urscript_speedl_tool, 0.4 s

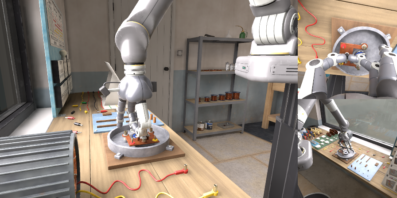R -34 222 524, 3 100 1, -39 1 92, 3, tips 0 -15 158, 30 100 175, 0 11 161, -30 100 175. Base. Camera 286, 0 22 98, 100 0 0

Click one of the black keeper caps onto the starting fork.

speedl(in_tool([0.000, 0.000, 0.000, 0.00, 0.00, 0.00]), a=5)
rq_move(244)
set_thumb([0.000, -0.023, 0.010])
set_index([0.000, 0.000, 0.000])
set_middle([0.000, 0.032, 0.014])
set_ring([0.000, 0.000, 0.000])
set_base([0.000, 0.000, 0.000])
